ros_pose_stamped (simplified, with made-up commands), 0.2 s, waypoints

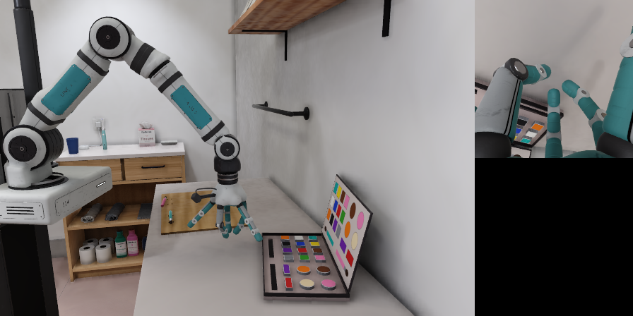R 573 99 58, 1 0 -100, 37 93 0, 23, tips 0 -20 146, 113 -37 129, 11 16 147, -12 16 147, -113 -37 129. Base. Camera 717 -851 474, -12 97 -20, 99 12 -2
pose: {position: {x: 0.5727, y: 0.0992, z: 0.0582}, orientation: {x: 0.187, y: 0.982, z: 0.000, w: 0.005}}
gripper: {position: 0.0233}
thumb: {thumb_x: 0.0000, thumb_y: -0.0198, thumb_z: 0.1464}
index: {index_x: 0.1129, index_y: -0.0365, index_z: 0.1292}
middle: {middle_x: 0.0115, middle_y: 0.0156, middle_z: 0.1466}
ring: {ring_x: -0.0117, ring_y: 0.0160, ring_z: 0.1466}
little: {little_x: -0.1129, little_y: -0.0370, little_z: 0.1289}
base: {forward: 0.0000, left: 0.0000, turn_left: 0.000}

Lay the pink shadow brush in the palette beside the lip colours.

pose: {position: {x: 0.5449, y: 0.1295, z: 0.0576}, orientation: {x: 0.104, y: 0.995, z: 0.000, w: 0.004}}
gripper: {position: 0.0234}
thumb: {thumb_x: 0.0000, thumb_y: -0.0197, thumb_z: 0.1464}
index: {index_x: 0.1125, index_y: -0.0362, index_z: 0.1291}
middle: {middle_x: 0.0114, middle_y: 0.0158, middle_z: 0.1463}
ring: {ring_x: -0.0119, ring_y: 0.0155, ring_z: 0.1461}
little: {little_x: -0.1123, little_y: -0.0370, little_z: 0.1291}
